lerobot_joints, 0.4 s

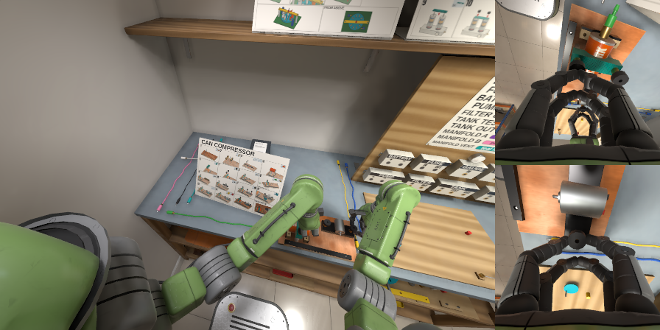R joints 22 1 40 71 121 147 90, 486 -364 69, 0 0 -100, 99 15 0, 19, tips 17 -18 146, 18 18 146, -18 5 141, -18 -5 141. L joints -42 -9 62 66 58 -134 -72, 406 -141 142, 7 -25 -97, 97 23 1, 0, tips 18 4 145, 18 -5 146, -18 -5 146, -18 5 146. Torso joints 783. Base. Camera 108 17 768, 65 15 -74, 23 -97 0
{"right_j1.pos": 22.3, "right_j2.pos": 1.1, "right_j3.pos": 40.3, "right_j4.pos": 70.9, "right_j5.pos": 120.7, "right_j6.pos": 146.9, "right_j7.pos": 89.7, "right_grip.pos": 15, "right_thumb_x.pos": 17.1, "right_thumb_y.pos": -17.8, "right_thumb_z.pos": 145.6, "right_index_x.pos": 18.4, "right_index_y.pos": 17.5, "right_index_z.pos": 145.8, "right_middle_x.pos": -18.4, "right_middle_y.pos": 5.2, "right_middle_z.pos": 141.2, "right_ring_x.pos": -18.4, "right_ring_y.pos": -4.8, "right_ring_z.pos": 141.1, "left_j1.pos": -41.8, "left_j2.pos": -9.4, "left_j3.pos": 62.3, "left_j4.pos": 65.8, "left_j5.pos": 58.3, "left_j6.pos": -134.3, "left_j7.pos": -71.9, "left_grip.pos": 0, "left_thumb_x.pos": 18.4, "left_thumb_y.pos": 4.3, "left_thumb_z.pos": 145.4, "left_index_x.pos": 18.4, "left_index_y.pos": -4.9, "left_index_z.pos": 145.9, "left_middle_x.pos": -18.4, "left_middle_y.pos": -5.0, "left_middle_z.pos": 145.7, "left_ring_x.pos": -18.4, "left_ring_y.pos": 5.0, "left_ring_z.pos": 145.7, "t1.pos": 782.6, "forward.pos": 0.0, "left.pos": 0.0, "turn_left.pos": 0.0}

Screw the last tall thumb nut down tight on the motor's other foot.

{"right_j1.pos": 22.5, "right_j2.pos": 1.6, "right_j3.pos": 37.1, "right_j4.pos": 75.3, "right_j5.pos": 117.5, "right_j6.pos": 150.6, "right_j7.pos": 109.6, "right_grip.pos": 3, "right_thumb_x.pos": 18.9, "right_thumb_y.pos": 7.3, "right_thumb_z.pos": 132.6, "right_index_x.pos": 16.9, "right_index_y.pos": -19.2, "right_index_z.pos": 125.8, "right_middle_x.pos": -18.4, "right_middle_y.pos": -15.9, "right_middle_z.pos": 128.2, "right_ring_x.pos": -18.4, "right_ring_y.pos": 16.8, "right_ring_z.pos": 128.1, "left_j1.pos": -41.5, "left_j2.pos": -9.6, "left_j3.pos": 60.7, "left_j4.pos": 66.3, "left_j5.pos": 57.6, "left_j6.pos": -132.6, "left_j7.pos": -73.3, "left_grip.pos": 0, "left_thumb_x.pos": 18.4, "left_thumb_y.pos": -12.7, "left_thumb_z.pos": 137.0, "left_index_x.pos": 18.4, "left_index_y.pos": 21.8, "left_index_z.pos": 131.4, "left_middle_x.pos": -18.4, "left_middle_y.pos": 18.7, "left_middle_z.pos": 131.7, "left_ring_x.pos": -18.4, "left_ring_y.pos": -18.7, "left_ring_z.pos": 131.7, "t1.pos": 782.1, "forward.pos": 0.0, "left.pos": 0.0, "turn_left.pos": 0.0}
